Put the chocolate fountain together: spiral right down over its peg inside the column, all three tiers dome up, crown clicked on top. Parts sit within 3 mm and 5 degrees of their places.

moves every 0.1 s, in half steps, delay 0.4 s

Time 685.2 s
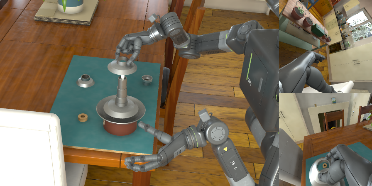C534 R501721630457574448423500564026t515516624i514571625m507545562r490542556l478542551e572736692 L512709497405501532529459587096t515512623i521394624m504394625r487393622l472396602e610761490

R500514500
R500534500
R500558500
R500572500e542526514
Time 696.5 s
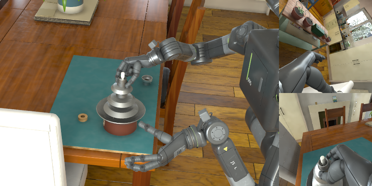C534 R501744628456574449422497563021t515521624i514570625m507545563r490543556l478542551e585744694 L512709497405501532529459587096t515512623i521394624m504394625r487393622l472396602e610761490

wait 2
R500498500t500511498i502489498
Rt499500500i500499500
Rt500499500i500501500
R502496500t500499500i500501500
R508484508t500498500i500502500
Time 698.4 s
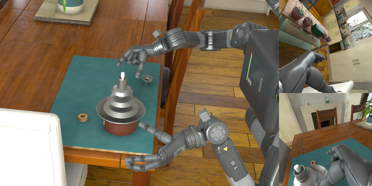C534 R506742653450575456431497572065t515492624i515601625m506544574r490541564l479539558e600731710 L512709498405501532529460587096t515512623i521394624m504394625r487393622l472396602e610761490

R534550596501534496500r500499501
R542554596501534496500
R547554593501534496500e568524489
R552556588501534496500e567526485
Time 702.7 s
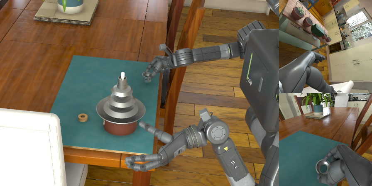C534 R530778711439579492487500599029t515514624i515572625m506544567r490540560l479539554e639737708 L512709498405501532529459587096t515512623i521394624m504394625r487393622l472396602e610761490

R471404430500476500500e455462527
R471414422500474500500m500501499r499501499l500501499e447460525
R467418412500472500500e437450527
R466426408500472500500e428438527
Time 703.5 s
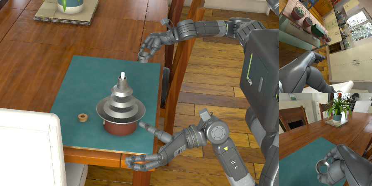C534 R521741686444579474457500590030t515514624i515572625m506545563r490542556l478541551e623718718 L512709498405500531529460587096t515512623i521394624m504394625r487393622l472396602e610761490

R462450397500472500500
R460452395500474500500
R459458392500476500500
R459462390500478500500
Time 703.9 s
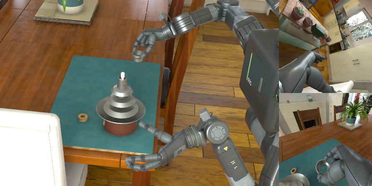C534 R514730666450579464441500581030t515514624i515572625m506545563r490543556l478542551e606695721 L512709498405501531529460587096t515512623i521394624m504394625r487393622l472396602e610761490

R463470393498480500500
R466480404498484500500
R474494426500488500500
R484506453
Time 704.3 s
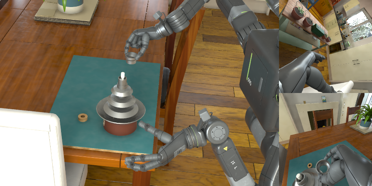C534 R506722645457579457429500570030t515514624i515572625m506545563r490543556l478542551e589667711 L512709498405501531528459587096t515512623i521394624m504394625r487393622l472396602e610761490

R493512478500496502500
R499506494
hold
hold
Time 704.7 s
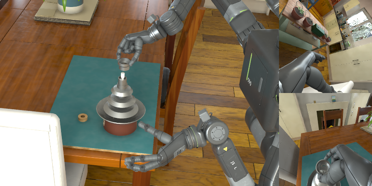C534 R501721629461579453423500564030t515514624i515572625m506545563r490543556l478542551e577658700 L512709497405501531528459587096t515512623i521394624m504394625r487393622l472396602e610761490

hold
hold
hold
hold
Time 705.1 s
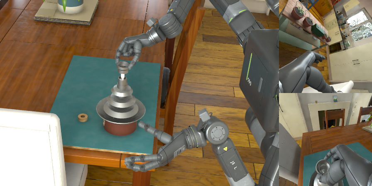C534 R501722629461579452422500563030t515514624i515572625m506545563r490543556l478542551e576658699 L512709498405501532529459587096t515512623i521394624m504394625r487393622l472396602e610761490

R502498502
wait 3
R500512498
R500524498502500500500
R500534498
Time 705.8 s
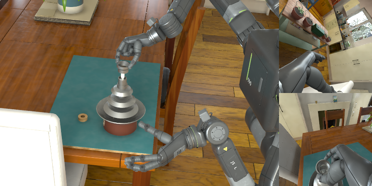C534 R501722629461579452422500563030t515514624i515572625m506545563r490543556l478542551e577658700 L512709497405501532529459587096t515512623i521394624m504394625r487393622l472396602e610761490

R500532500
R500528500
R502524500
R502522500
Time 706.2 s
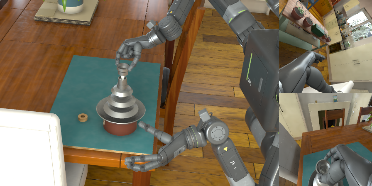C534 R501726629461579453422499563030t515514624i515572625m506545563r490543556l478542551e575660699 L512709497405501531529459587096t515512623i521394624m504394625r487393622l472396602e610761490

R502518500
hold
hold
R500502498
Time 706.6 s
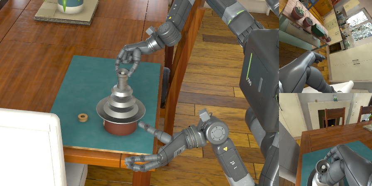C534 R501731629461579453422499563030t515514624i515572625m506545563r490543556l478542551e572662699 L512709497405501532529459587096t515512623i521394624m504394625r487393622l472396602e610761490

hold
hold
R502506498
R500512498
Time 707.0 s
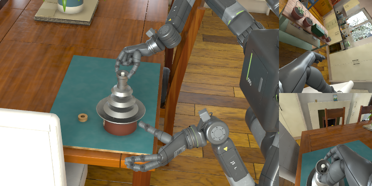C534 R501732629461579453422499563029t515514624i516572625m506545563r490543556l478542551e572663699 L512709497405501532529459587096t515512623i521394624m504394625r487393622l472396602e610761490

R500516498
R500522498
R500524498
R500526498
R500520498
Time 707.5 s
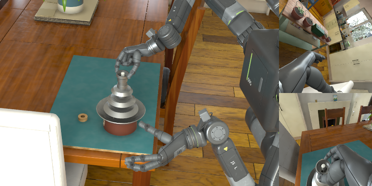C534 R501733629460579453422499563029t516514624i516572625m506545563r490543556l478542551e572663698 L512709497405501532529459587096t515512623i521394624m504394625r487393622l472396602e610761490

hold
hold
R500508498t497517498
R500504498
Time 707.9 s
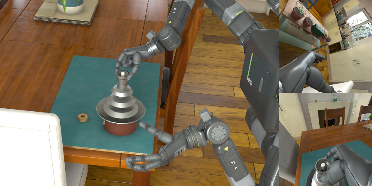C534 R501735629460579453422498563029t518514624i516572625m506545563r490543556l478542551e571664698 L512709498405500532529459587096t515512623i521394624m504394625r487393622l472396602e610761490

R500500498
R500496498
R500492498
R502490498
R502488498
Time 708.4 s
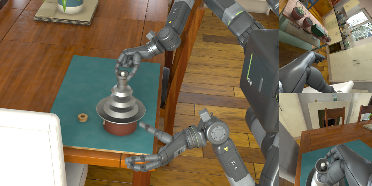C534 R501735629460579453422499563029t517514624i516572625m506545563r490543556l478542551e571664698 L512709497405501532529459587096t515512623i521394624m504394625r487393622l472396602e610761490

R502486498
hold
hold
hold
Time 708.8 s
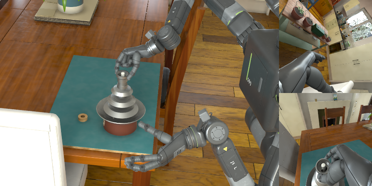C534 R501734629461579453422499563029t515514624i515572625m506545563r490543556l478542551e571663698 L512709497405501531529459587096t515512623i521394624m504394625r487393622l472396602e610761490

R502502500t501514498i502486497
R502510500t500505500i500495500
R502512500t500499500i500501500
Ri500501500
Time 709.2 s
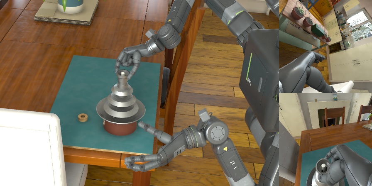C534 R501733629461579453422499563030t515514624i515572625m506545563r490543556l478542551e572663698 L512709497405501531529459587096t515512623i521394624m504394625r487393622l472396602e610761490

Rt499498500i500501500
R502500500t499497500i500501500
R507486506t500495500i500507500m500500502r500499501l500499501
R515466516t500491500i500515499m500499506r500500503l500500503
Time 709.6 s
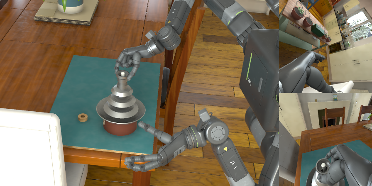C534 R501734629461579453422499563032t515513624i515575626m506545563r490543556l478542551e571664698 L512709498405501532529459587096t515512623i521394624m504394625r487393622l472396602e610761490

R524442528t500487500i500517500r500499504l500499504
R533424536t500484500i500517500m500500506r500496505l501498506
R536418541t501490500m500500506r500498506
R534426539t501497500r500500504l501500502
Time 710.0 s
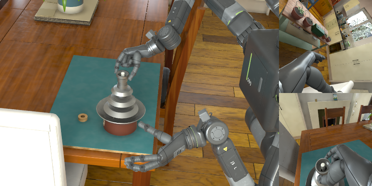C534 R502732630461579453422499563041t515507625i515582626m506544565r490543557l478542552e574663700 L512709497405501532529459587096t515512623i521394624m504394625r487393622l472396602e610761490

R526444529m500500503r500501503l500500502
R518462520t500501500r500500502
R508480510
Rl501499501
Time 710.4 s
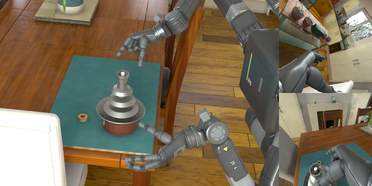C534 R508718638461579453422499563063t515493625i515599626m506544573r490541564l478540558e588663709 L512709498405500532529460587096t515512623i521394624m504394625r487393622l472396602e610761490

R500498498
hold
hold
hold
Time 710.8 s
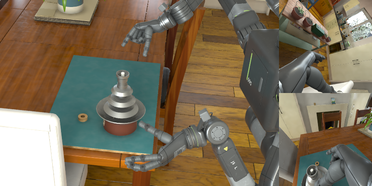C534 R511712641461579453422499563062t515494625i515599626m506544574r490541566l478539559e593665712 L512709498405501532529460587096t515512623i521394624m504394625r487393622l472396602e610761490

hold
hold
hold
hold
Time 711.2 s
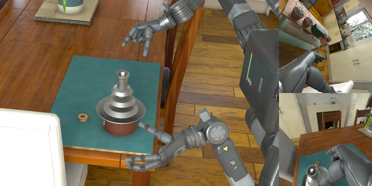C534 R511713641461579453422499563063t515494625i515599626m506544574r490540566l479539560e593665712 L512709498405501532529459587096t515512623i521394624m504394625r487393622l472396602e610761490

hold
hold
hold
hold
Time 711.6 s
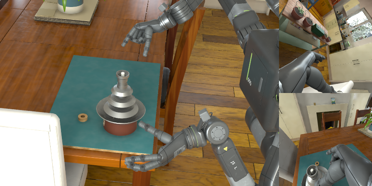C534 R511713641461579453422499563063t515494625i515599626m506544574r490540566l479539560e593665712 L512709498405501532529459587096t515512623i521394624m504394625r487393622l472396602e610761490

done
